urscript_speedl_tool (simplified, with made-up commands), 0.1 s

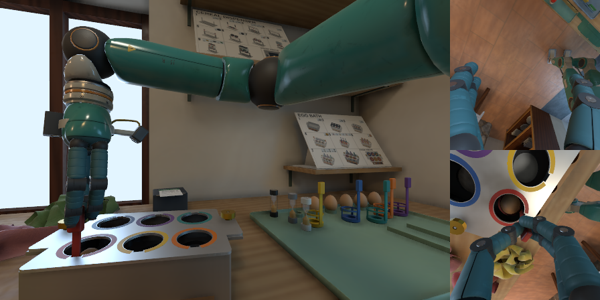R -196 85 257, 3 99 -14, 67 -12 -73, 0, tips 0 -9 145, 12 0 144, -12 10 147. L -429 -11 -330, 0 100 0, 70 0 72, 126, tips 0 75 145, 12 -74 147, -12 -74 147. Base. Head -46 0. Camera 232, 0 0 100, 100 0 0

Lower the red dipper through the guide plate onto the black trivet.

right: speedl(in_tool([0.000, 0.000, 0.000, 0.00, 0.00, 0.00]), a=5)
right: rq_move(255)
right: set_thumb([0.000, -0.019, 0.006])
right: set_index([0.000, 0.012, -0.008])
right: set_middle([0.000, 0.032, 0.006])
left: speedl(in_tool([0.000, 0.000, 0.000, 0.00, 0.00, 0.00]), a=5)
left: rq_move(0)
left: set_thumb([0.000, 0.000, 0.000])
left: set_index([0.000, 0.000, 0.000])
left: set_middle([0.000, 0.000, 0.000])
set_base([0.000, 0.000, 0.00])
set_head([0.00, 0.00])
